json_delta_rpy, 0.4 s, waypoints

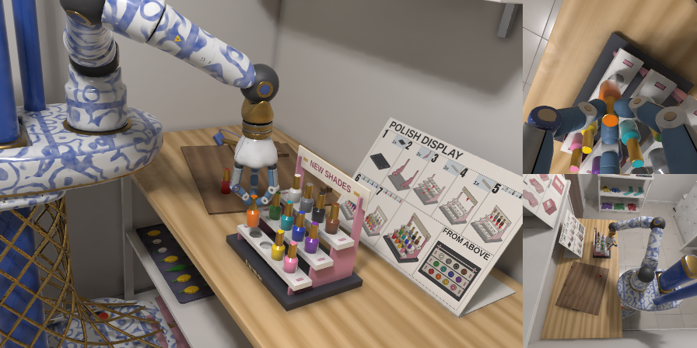R 286 -381 144, 6 2 -100, 100 0 6, 10, tips 0 -12 145, 11 6 145, -11 7 145. Base. Camera -201 -1143 626, 50 76 -42, 86 -51 10

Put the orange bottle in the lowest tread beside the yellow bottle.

{"arm": {"position": {"x": 10.7, "y": -42.1, "z": -13.9}, "rotation": {"roll": -0.5, "pitch": 0.1, "yaw": 0.0}, "grip": 0.09, "thumb": {"thumb_x": 0.0, "thumb_y": 20.4, "thumb_z": -12.5}, "index": {"index_x": -27.1, "index_y": -15.8, "index_z": -21.0}, "middle": {"middle_x": 26.8, "middle_y": -15.9, "middle_z": -21.8}}}
